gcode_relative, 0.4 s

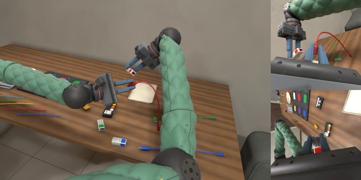R 897 -180 212, -26 67 -70, 48 -54 -69, 24. L 797 -240 200, 81 -58 3, -36 -54 -76, 15. Camera 227 -550 564, 76 39 -51, 48 -87 5

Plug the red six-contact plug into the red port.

T1 G91 G1 X3.7 Y12.0 Z23.7 A1.3 B4.4 C-1.8 S0.2
T2 G91 G1 X11.2 Y5.7 Z32.8 A0.7 B-15.7 C-4.3 S0.0
